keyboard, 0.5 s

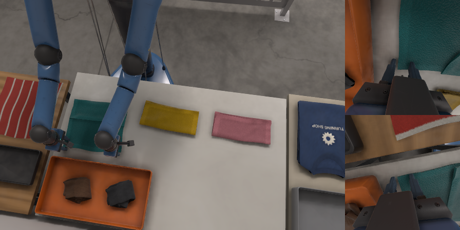R -531 1184 250, 1 100 3, 14 -3 99, 37. L -277 1184 224, 1 100 2, 15 -2 99, 37. Base. Camera 2039, -1 95 32, 100 1 0

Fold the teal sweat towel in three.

R> d1 w5 x6 L> d1 w4 x6
